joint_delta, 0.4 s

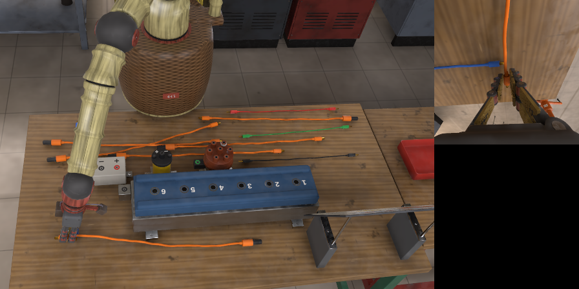R joints 27 57 29 52 -19 37 83, 680 -387 883, 0 -22 -98, 100 -8 1, 15. Torso joints 411. Base. Camera 1424 -221 2262, -59 21 -78, 20 97 11

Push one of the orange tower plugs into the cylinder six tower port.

R563364552648637461334485 B500500500
